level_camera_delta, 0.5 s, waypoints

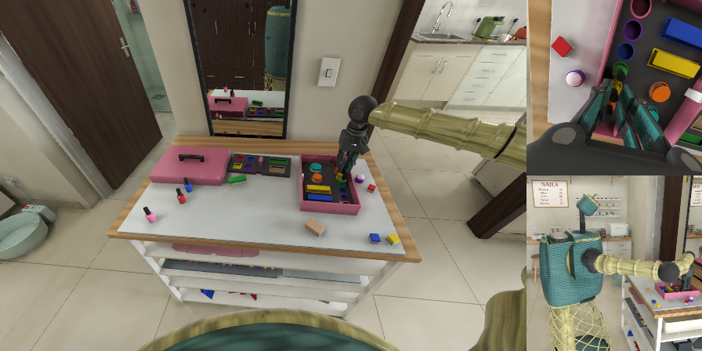R 316 527 626, 0 100 0, -100 0 10, 20. Base. Head -7 43. Camera 619, 0 68 73, 100 0 0

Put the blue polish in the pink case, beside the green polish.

R436469494499500500524 B500500500
